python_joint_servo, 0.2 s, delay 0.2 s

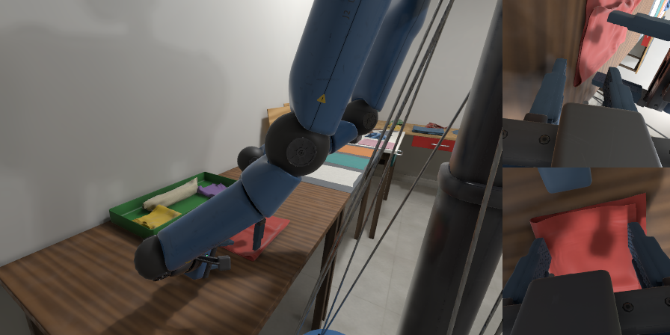R joints -47 9 67 6 -70 -45, 346 98 32, 0 13 -99, 100 0 0, 83. L joints 31 7 46 49 -95 -47, 346 180 39, 0 -88 -47, -1 -47 88, 41. Torso joints 836. Base. Camera -2 626 456, 50 -80 -32, -84 -54 4
right.servo_j([-0.817, 0.149, 1.176, 0.099, -1.230, -0.783])
right.gripper.move(0.083)
left.servo_j([0.545, 0.120, 0.804, 0.860, -1.654, -0.822])
left.gripper.move(0.041)
torso.move(0.836)
base.move(0.000, 0.000, 0.000)

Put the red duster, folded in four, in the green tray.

right.servo_j([-0.818, 0.164, 1.109, 0.101, -1.178, -0.789])
left.servo_j([0.547, 0.120, 0.801, 0.862, -1.653, -0.822])
